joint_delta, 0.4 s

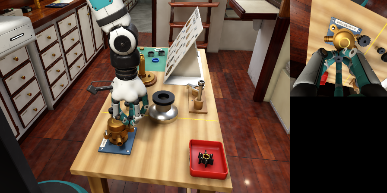R joints -13 42 115 0 23 -48, 510 102 100, 0 0 -100, 49 87 0, 21, tips 0 -17 146, 17 -7 146, 11 15 146, -11 16 146, -17 -6 146. Torso joints 864. Base. Camera 685 -391 529, -20 80 -56, 97 23 -2

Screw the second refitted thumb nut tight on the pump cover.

R501501498501501987485t500516491i481508488m487482487r511481487l520507488 B500500500
